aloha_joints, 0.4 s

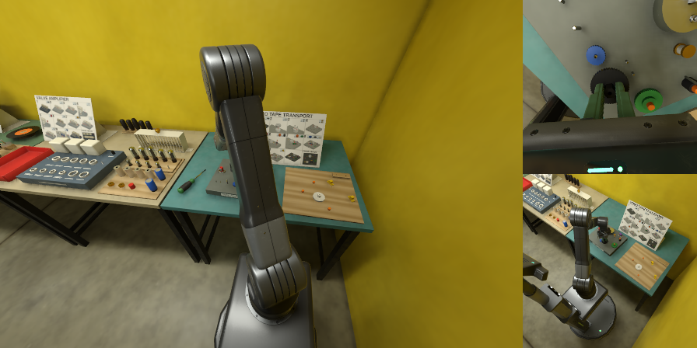R joints -31 37 94 0 49 -31, 488 179 936, 0 0 -100, 88 -47 0, 16. Torso joints 481. Base. Head 8 43. Camera -87 13 1527, 72 10 -69, 14 -99 0
[-0.536, 0.648, 1.642, 0.000, 0.852, -0.545, 0.14, 0.481, 0.000, 0.000, 0.000, 0.141, 0.759]

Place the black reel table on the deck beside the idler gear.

[-0.535, 0.679, 1.651, 0.000, 0.812, -0.540, 0.00, 0.481, 0.000, 0.000, 0.000, 0.140, 0.759]
